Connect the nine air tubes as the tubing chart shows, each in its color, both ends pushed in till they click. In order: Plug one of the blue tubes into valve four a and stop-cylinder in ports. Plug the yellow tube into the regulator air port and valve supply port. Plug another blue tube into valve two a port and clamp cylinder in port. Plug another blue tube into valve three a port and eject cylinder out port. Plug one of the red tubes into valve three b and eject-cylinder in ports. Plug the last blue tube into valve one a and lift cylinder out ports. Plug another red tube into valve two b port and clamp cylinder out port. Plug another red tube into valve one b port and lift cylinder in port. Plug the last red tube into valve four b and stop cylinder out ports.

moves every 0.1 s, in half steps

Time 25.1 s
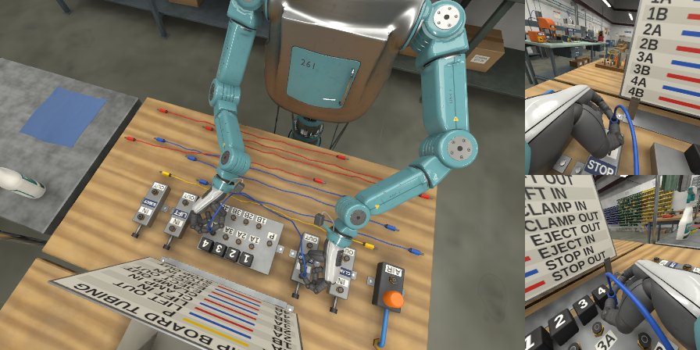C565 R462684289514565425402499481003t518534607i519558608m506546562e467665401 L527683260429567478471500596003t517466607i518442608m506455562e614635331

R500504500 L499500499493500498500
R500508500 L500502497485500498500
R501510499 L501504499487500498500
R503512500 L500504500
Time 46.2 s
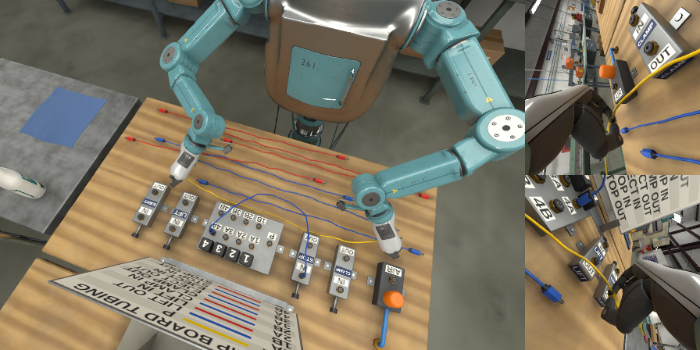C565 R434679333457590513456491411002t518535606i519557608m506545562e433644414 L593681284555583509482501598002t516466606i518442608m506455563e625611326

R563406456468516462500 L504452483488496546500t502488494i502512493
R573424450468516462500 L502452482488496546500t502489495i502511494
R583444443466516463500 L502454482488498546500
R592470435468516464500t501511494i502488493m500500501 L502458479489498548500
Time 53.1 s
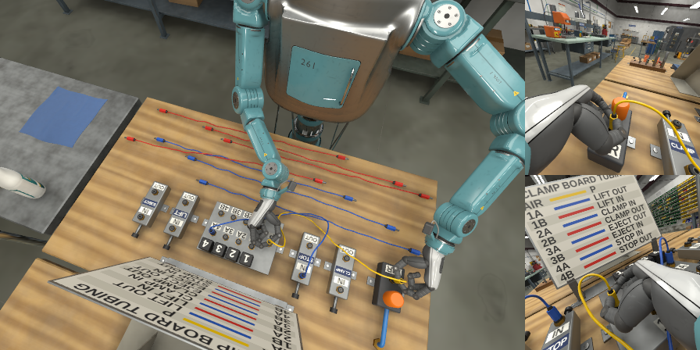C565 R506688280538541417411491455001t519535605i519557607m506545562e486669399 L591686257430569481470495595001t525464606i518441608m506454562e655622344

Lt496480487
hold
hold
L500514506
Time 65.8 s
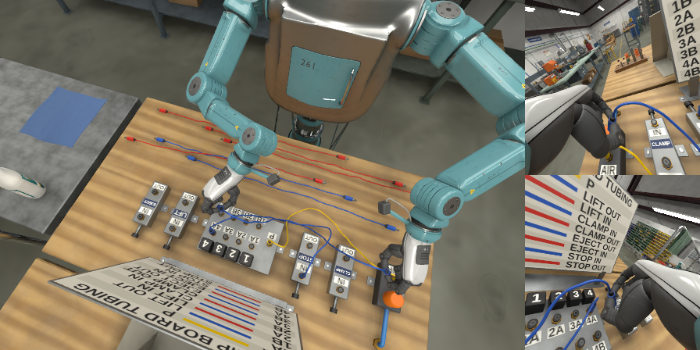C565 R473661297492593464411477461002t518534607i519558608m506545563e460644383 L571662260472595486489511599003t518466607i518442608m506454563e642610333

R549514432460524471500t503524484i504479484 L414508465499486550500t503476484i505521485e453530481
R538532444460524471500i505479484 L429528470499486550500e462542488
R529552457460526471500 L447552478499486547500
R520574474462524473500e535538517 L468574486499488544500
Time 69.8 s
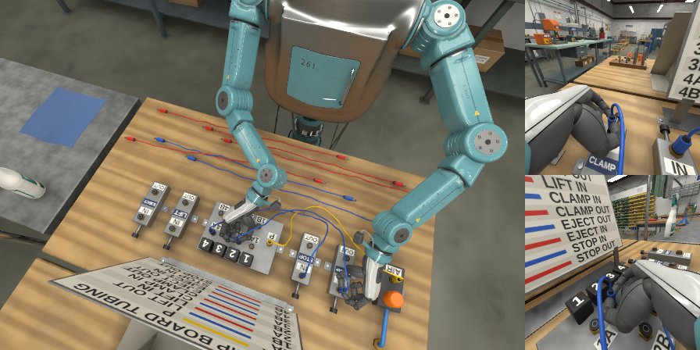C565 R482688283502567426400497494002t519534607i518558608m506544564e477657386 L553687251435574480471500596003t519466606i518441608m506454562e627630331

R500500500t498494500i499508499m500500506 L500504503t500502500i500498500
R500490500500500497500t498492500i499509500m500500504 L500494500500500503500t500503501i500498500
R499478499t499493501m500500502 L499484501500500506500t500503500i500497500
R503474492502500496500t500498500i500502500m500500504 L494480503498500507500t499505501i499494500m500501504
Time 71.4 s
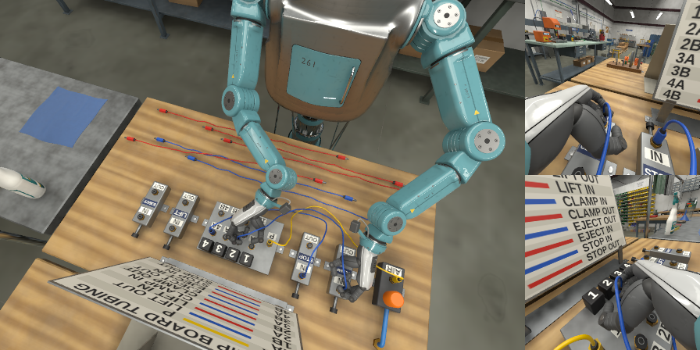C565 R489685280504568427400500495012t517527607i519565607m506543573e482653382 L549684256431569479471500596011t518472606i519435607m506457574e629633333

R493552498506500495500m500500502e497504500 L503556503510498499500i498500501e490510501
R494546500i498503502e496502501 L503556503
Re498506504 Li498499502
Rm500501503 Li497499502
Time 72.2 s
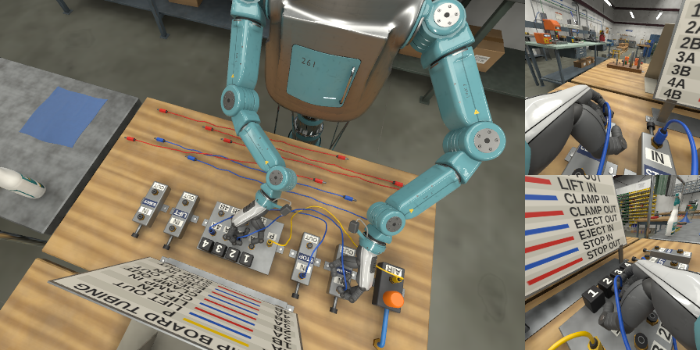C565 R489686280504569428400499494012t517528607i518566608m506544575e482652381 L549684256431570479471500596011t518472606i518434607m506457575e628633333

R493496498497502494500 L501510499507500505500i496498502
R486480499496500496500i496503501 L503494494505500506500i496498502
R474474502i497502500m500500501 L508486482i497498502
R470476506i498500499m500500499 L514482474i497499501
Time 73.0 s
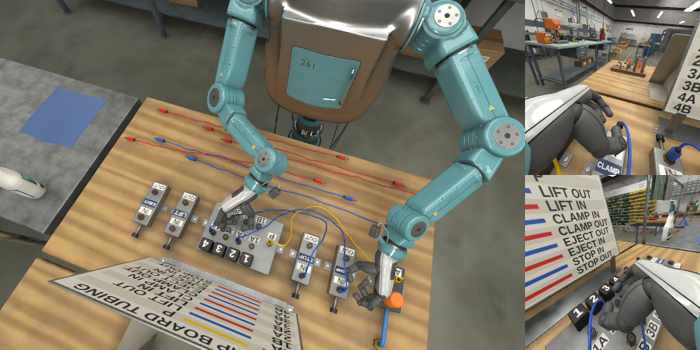C565 R482674289505571430400499492013t517527607i517567608m506544575e471655387 L558676253431570480471499596012t518472606i517434608m506456575e635627333

R495440539529482523500i500499499e462474494 L549436515500508473500e545432502
R496438525538476527500e473458479 L538428515499514457500e524420494
R494448527541474530500e476456476 L546442521500516449500
R493462536542474532500 L561466528500518446500
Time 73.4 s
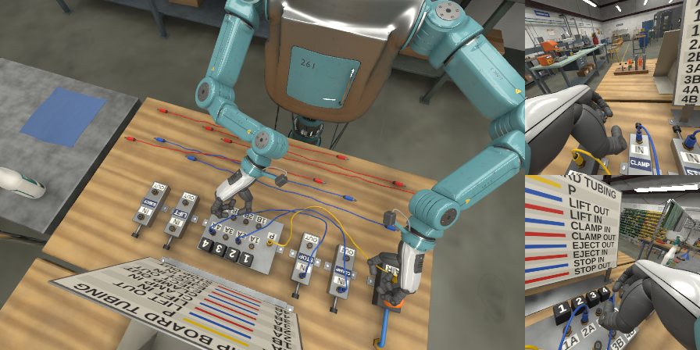C565 R480664297499587451405483473013t517528607i517566608m506544575e464648384 L569664257454587484481507598012t518472606i517434608m506456575e643613333

R489478548542472532500 L575484532500518446500
R487488557542472532500 L580494535498516448500
R484496563542474532500 L583500538498516448500
R487498563541474530500e463466501 L583500538500516449500
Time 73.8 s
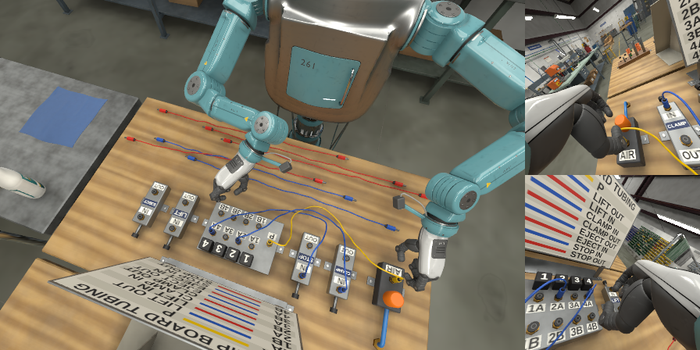C565 R477661310484596478418475449013t517528607i517566608m506544575e457643384 L588663265488598486497513599012t518472606i517434608m506456575e651607338

R490500555538476527500e445420490 L575500535501514453500
R489500550534480526500e444392483 L565500530499514457500
R485500552533482524500e457392485 L564502529499514457500
R487502557537478526500e472404490 L573504533499514455500
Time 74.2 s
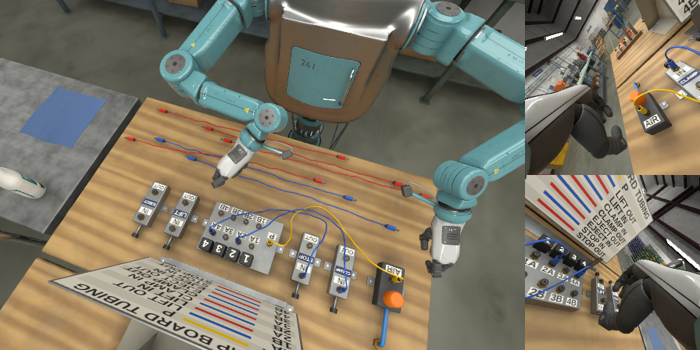C565 R474661322467594498433475430013t517528607i517566608m506544575e447624382 L604663271519597485511513599012t518472606i517434608m506456575e657604343

R487504563543476529500e482410492 L580502538498514450500
R487506566544476530500e493424493 L584502539500516449500
R487510563543476529500e500432492 L583504538501516448500
R489514562543474529500e509436489 L583504538498516448500
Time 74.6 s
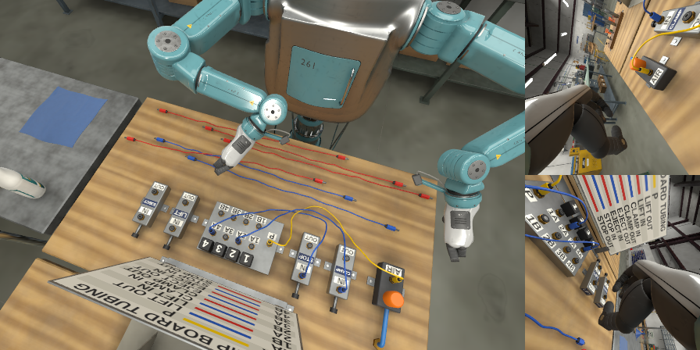C565 R470662337446582517452486413013t517528607i517566608m506544575e444608380 L623663279551584480527507596012t518472606i517434608m506456575e664604350

R489516559540476529500e519442485 L579506536498514450500
R492512551534480526500e523452484 L568504533499512457500
R493508536525486518500e517472490 L548504524500508470500
R496504517514494509500e510484493 L524504511501504486500
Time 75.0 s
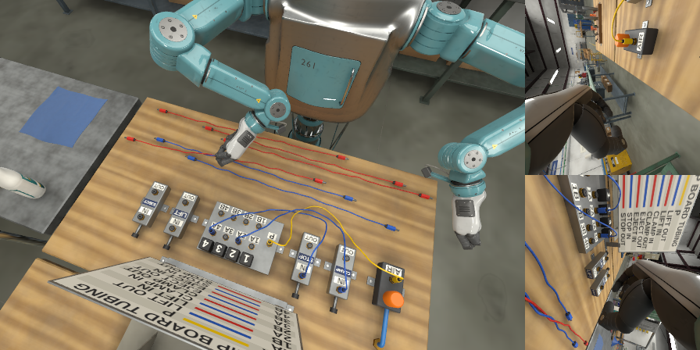C565 R468664347430567525466499406013t517528607i517566608m506544575e448598377 L636662285569567474535499594012t518472606i517434608m506456575e669605357

R498502504e501498499
Re501500499
hold
hold
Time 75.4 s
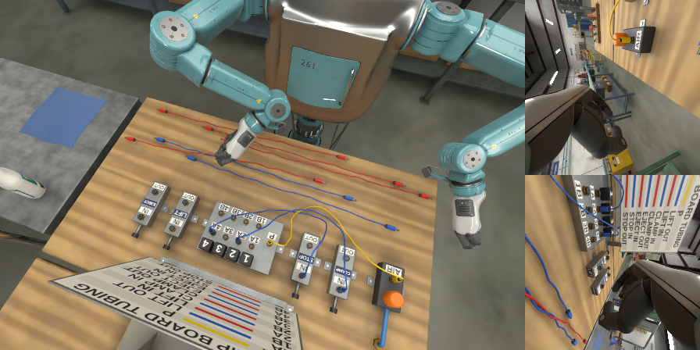C565 R468664347430567526465500406013t517528607i517566608m506544575e449597377 L636663285570567475535499594012t518472606i517434608m506456575e670606358

B499497500
B497488500
L499498501 B493474500
B488460500
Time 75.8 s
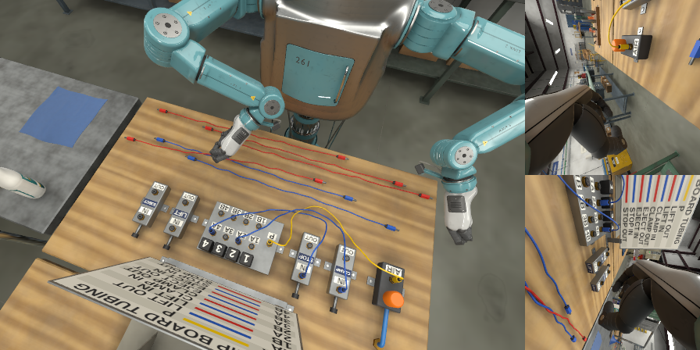C565 R462664351430566526465500406013t517528607i517566608m506544575e444597380 L630663289570567475535499594012t518472606i517434608m506456575e665606361

L493494504499500499500 B485451499
B485447499
L500502500 B486449500
B488456500
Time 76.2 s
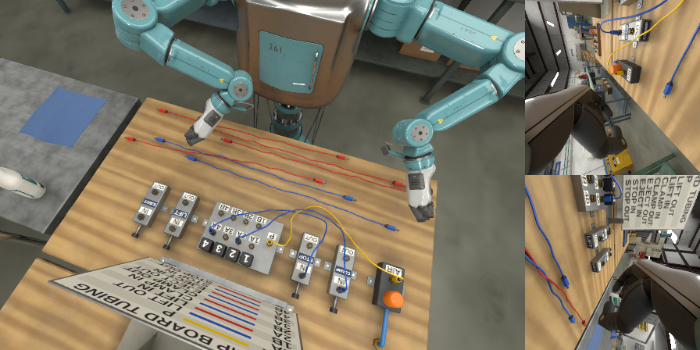C565 R442664365430567526465500406013t517528607i517566608m506544575e425597393 L610662303570567474535499594012t518472606i517434608m506456575e646606374

B491468500
B495483500
hold
hold
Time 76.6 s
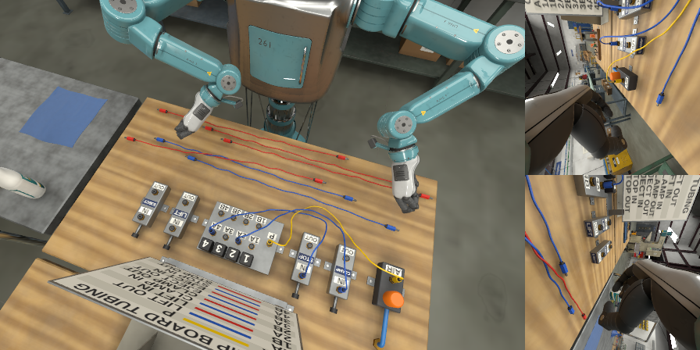C565 R436664369430567526465500406013t517528607i517566608m506544575e417597399 L604663307570567474535499594012t518472606i517434608m506456575e638606379

hold
L499498501
hold
hold
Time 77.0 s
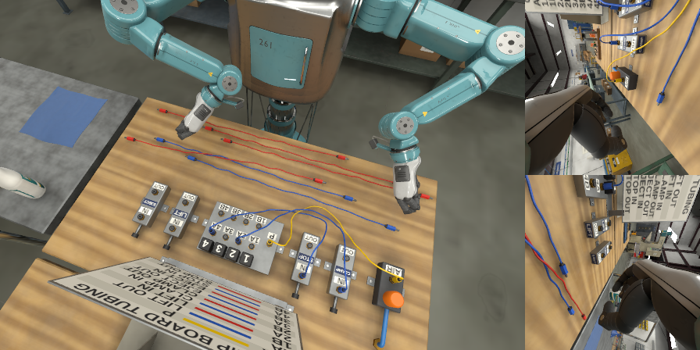C565 R436664369430567526465500406013t517528607i517566608m506544575e418597399 L605663307570567474535499594012t518472606i517434608m506456575e638606379

hold
hold
hold
R496522484e512494492 L496524484
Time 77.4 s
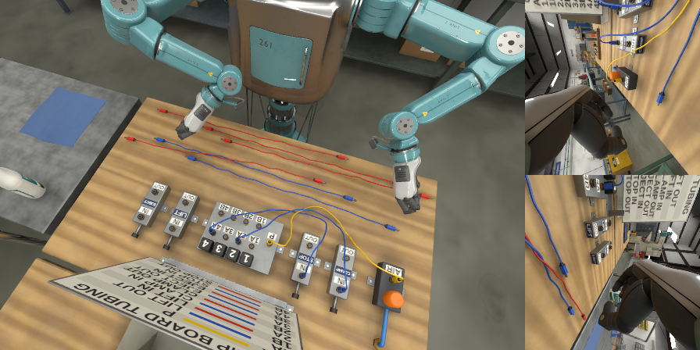C565 R436665369430567526465500406013t517528607i517566608m506544575e417597399 L605663307570567474535499594012t518472606i517434608m506456575e638606379

R492546467e523502484 L493550469
R489570458e522528483 L491576460
R491588460 L490592463499500501500
R493592471 L491596473
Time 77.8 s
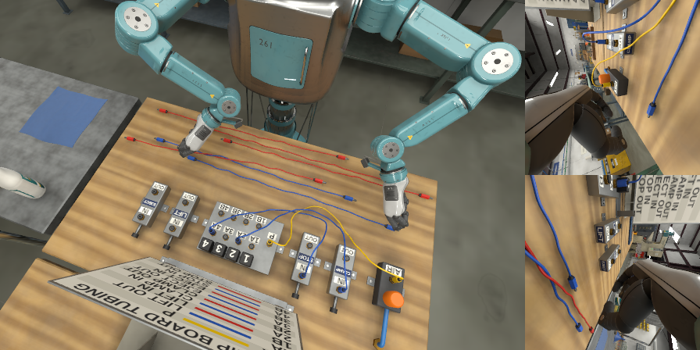C565 R434680360430566527465500406013t517528607i517566608m506544575e422603395 L603680299570567474535500594012t518472606i517434608m506456575e632609371

R495584483499498499500 L495588483
R499564493 L498566491
R499542499 L500544497
R500520500 L500520500
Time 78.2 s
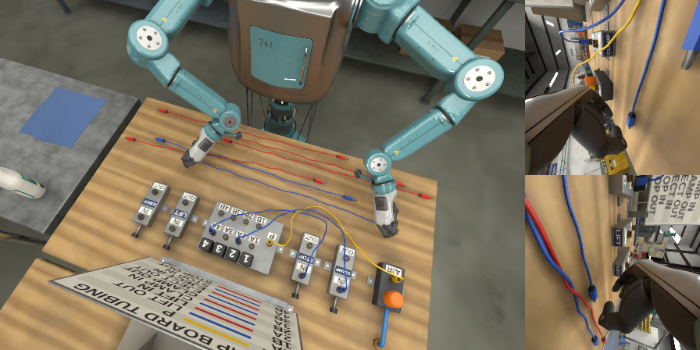C565 R434692359430567526465500406013t517528607i517566608m506544575e425613394 L602692297570567474535500594012t518472606i517434608m506456575e626615366

hold
L500500500
hold
R500500500
hold
R500508500 L500502500
R501524501 L500510500
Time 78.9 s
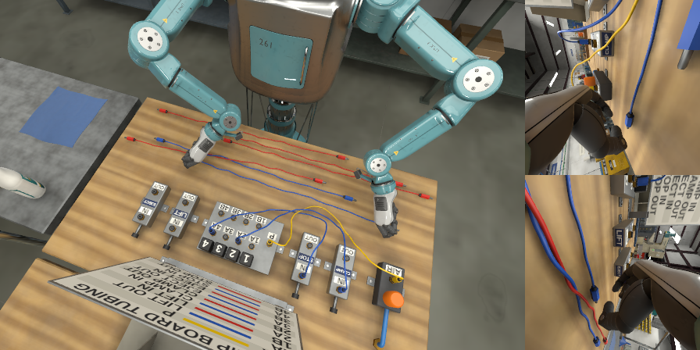C565 R434693359430567526466500406013t517528607i517566608m506544575e425614394 L603693297570567474535500594012t518472606i517434608m506456575e626615366

R503534500 L500518500
R501534499 L499522499500502500500
R497524494 L500524500
R495512491 L503522500e490504492
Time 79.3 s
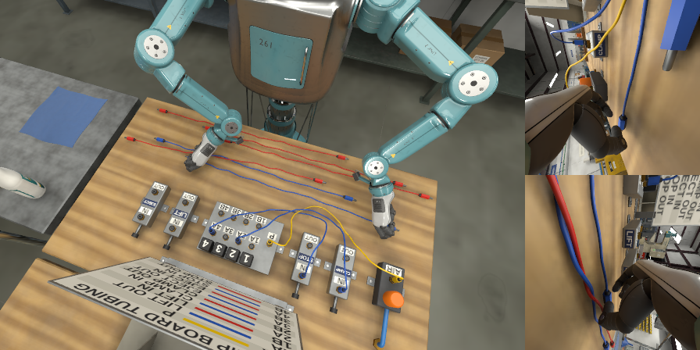C565 R434700358430567526465500406013t517528607i517566608m506544575e427618394 L602697297569567473536500593012t518472606i517434608m506456575e624617365

R495504486 L500520500
R494504481 L499518499
R495506486e498516504 L500516500
R497510494e494522508 L500512500
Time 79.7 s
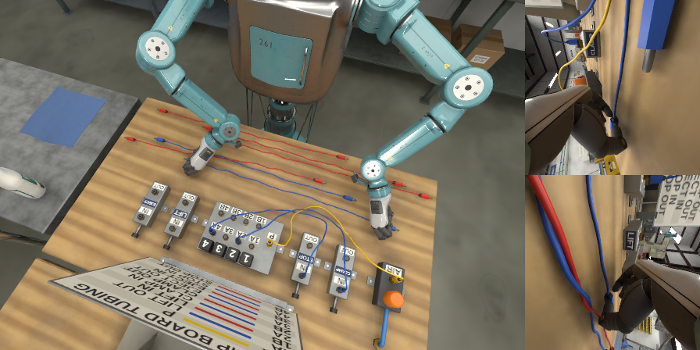C565 R433701355430567526466500406013t517527607i517566608m506544575e427620394 L603701297569567473536500593012t518472606i517434608m506456575e623618364

R499510499e495518507 L500508500
R500506500 Lt500500501
Rt501501500
hold
R500504500500500500500 Lt500501501
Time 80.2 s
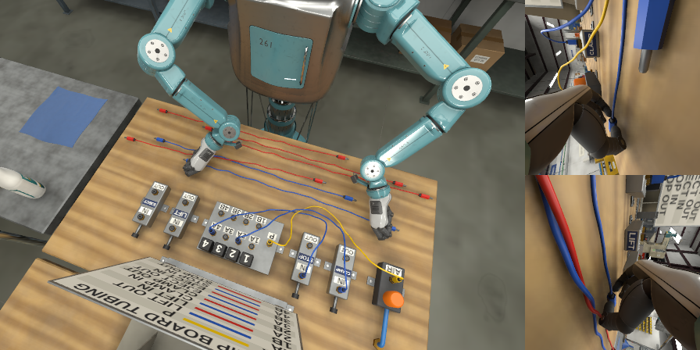C565 R433701355430567525466500406013t516528606i517566608m506544575e427622395 L603701297569567473536500593012t517472606i517434608m506456575e622619363

Rt501505500i500495500 Lt501496500i501505500
L500502500
R500502500 Lt501496500i501505500
Ri501495500 Li501505500
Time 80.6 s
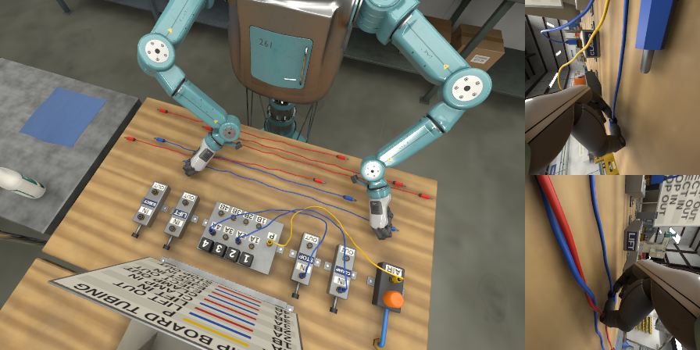C565 R433701355430567525466500406007t517532606i518563608m506544575e427622395 L602701297569567473536500593006t517468606i518438608m506456575e622619363

Ri501495500 Lt500498500i500505500
Rt501502500i501495500 Lt500498500i500505500
Rt501499500i500499500 Lt500501499i500501499m500500499
Rt501502498i501496498m500500499 Lt501497498i501504498m500500497
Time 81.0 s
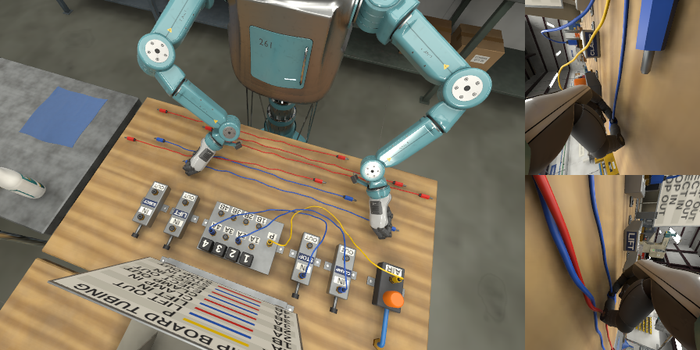C565 R433701355430567525466499406005t517532606i518560608m506544575e427622395 L602701297569567473536500593005t517468606i518440608m506456574e622619363

Rt501506497i501493497m500500497 Lt501494497i501507496
Rt501508497i501491496 Lt501493497m500500497
Rt501508497m500500497 Lt501492497i502509496m500500497
Rm500500497 Lm500500497
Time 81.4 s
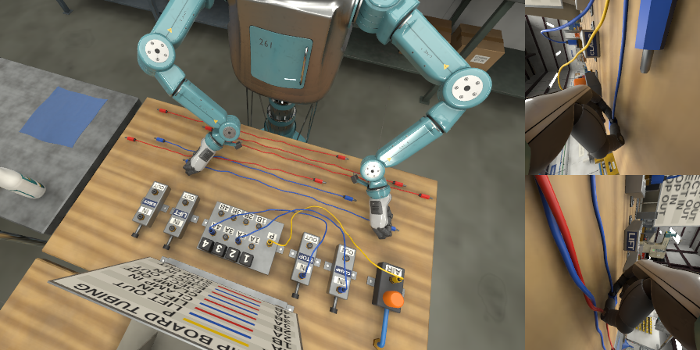C565 R433701355430567525466500406003t517533606i518559607m506544571e427622395 L602701297569567473536500593003t517467606i518441608m506456570e622619363

Ri501492496m500500497 Lm500500497
Rm500500497 Lt501492496m500500497
R499500501t502515492i503486492m500500497 L500500503t501485492i502515491m500500497
R499492501t503522487i505479486m500500497 L500494503t503478486i504521485m500500497
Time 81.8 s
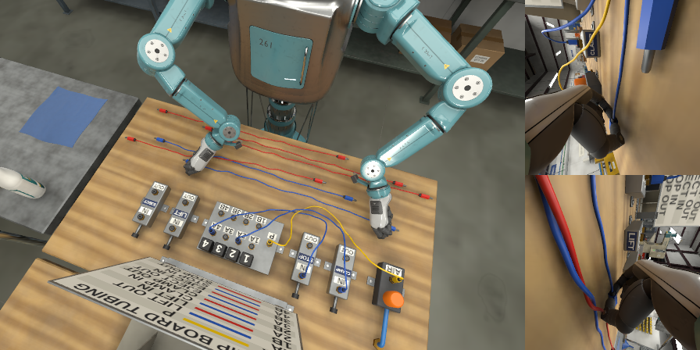C565 R433701355430567525466500406003t518534606i518559607m506544567e427622395 L603701297569567473536500593003t518467606i521441608m506456566e622619363

R499484501t503523486i505478485m500500497 L501486501t503477486i504522485m500500497
R500478500t502520488i504481488m500500497 L500478500t503478487i502521486
R500478500t501516491i503485491m500500497 L500478500t502482490i503518489m500499497
R500480500t501512493i502488493m500500497 L500480500t501485491i503514492
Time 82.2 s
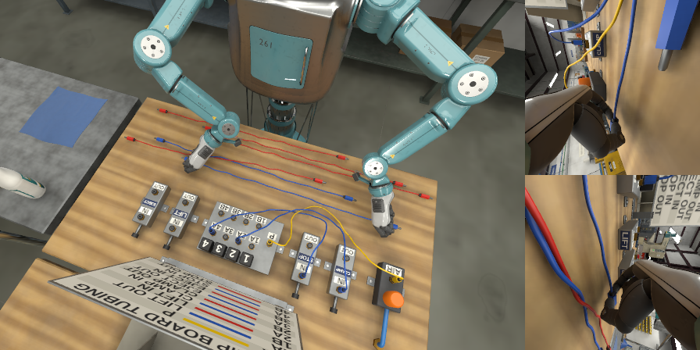C565 R433697355430567525466500406002t518534607i519558608m506544563e425619395 L603697297569567473536500593002t519467607i519442608m506455563e624617364

R500486500t501512494i502489494m500501498 L500486500t500488493i502510494
hold
R500498500
hold
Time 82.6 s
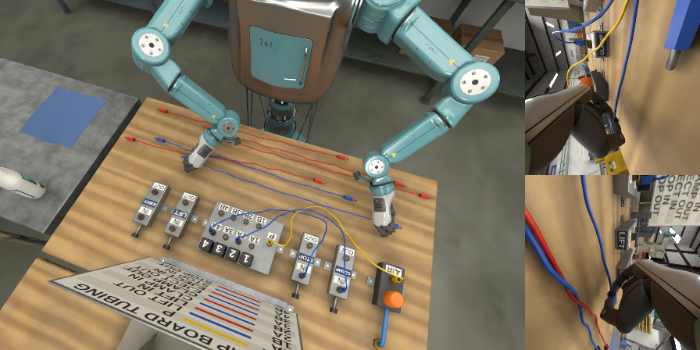C565 R433695355430567525466500406003t519534607i520558608m506545562e425618395 L602696297569567473536500593003t519467607i519442608m506455562e625616365

hold
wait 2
L501500499
hold
hold
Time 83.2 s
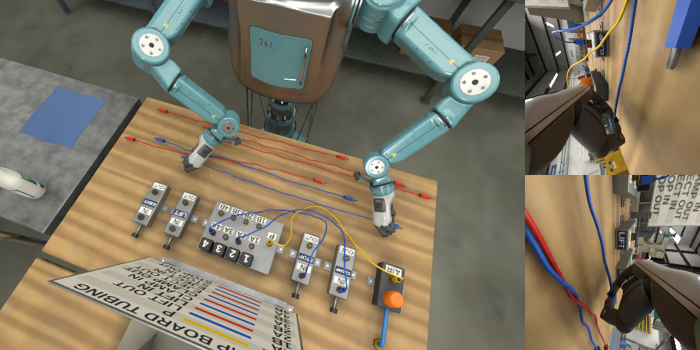C565 R433695355430567526466500406003t519534607i520558608m506545562e425618395 L603696297569567473536500593003t519467607i519442608m506455562e625616365

hold
L500502500
L500514500
L500528500
L500528500
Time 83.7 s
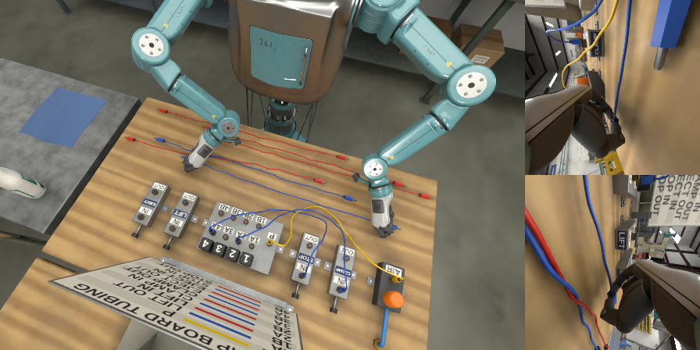C565 R433695355430567526466500406003t519534607i520558608m506545562e425618395 L603699297569567474536500593003t519467607i519442608m506455562e624618364

L500522500
L500516500
L500514500t500487493i501511494m500500501
Lt501485491i502513492
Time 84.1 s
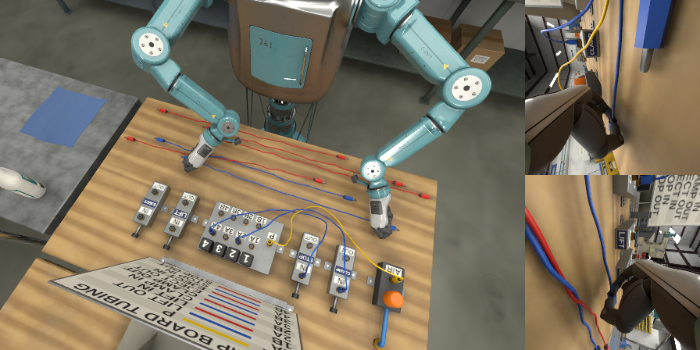C565 R433695355430567525466500406003t519534607i520558608m506545562e425618395 L603701297569567473536500593003t517466606i518442608m506455562e622619364

Lt502483490i503516491
Lt503481488i504518489
Lt503478486i504519487
Lt504476484i505521485
hold
